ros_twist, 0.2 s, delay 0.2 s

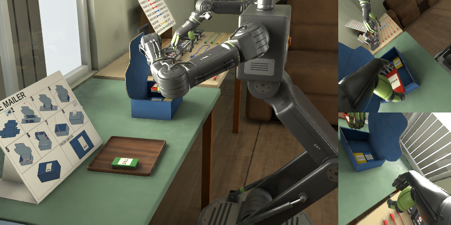R 415 -309 185, -1 -1 -100, 82 57 -2, 40, tips 15 19 124, 21 74 125, 4 74 125, -12 75 122, -28 77 109. L 396 98 141, 0 1 -100, -8 100 1, 74, tips 15 -2 125, 21 -91 126, 4 -92 125, -12 -92 121, -27 -89 109. Base. Camera -142 1770 727, 27 -89 -37, -96 -29 -1

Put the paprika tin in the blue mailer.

right_twist: {linear: {x: -0.002, y: -0.001, z: 0.000}, angular: {x: 0.00, y: 0.00, z: 0.00}}
right_gripper: {position: 0.040}
right_thumb: {thumb_x: 0.000, thumb_y: 0.000, thumb_z: 0.000}
right_index: {index_x: 0.000, index_y: 0.000, index_z: 0.000}
right_middle: {middle_x: 0.000, middle_y: 0.000, middle_z: 0.000}
right_ring: {ring_x: 0.000, ring_y: 0.000, ring_z: 0.000}
right_little: {little_x: 0.000, little_y: 0.000, little_z: 0.000}
left_twist: {linear: {x: 0.001, y: -0.015, z: -0.003}, angular: {x: 0.00, y: 0.00, z: 0.00}}
left_gripper: {position: 0.060}
left_thumb: {thumb_x: 0.000, thumb_y: 0.000, thumb_z: 0.000}
left_index: {index_x: 0.000, index_y: 0.000, index_z: 0.000}
left_middle: {middle_x: 0.000, middle_y: 0.000, middle_z: 0.000}
left_ring: {ring_x: 0.000, ring_y: 0.000, ring_z: 0.000}
left_little: {little_x: 0.000, little_y: 0.000, little_z: 0.000}
cmd_vel: {linear: {x: 0.000, y: 0.000}, angular: {z: 0.00}}
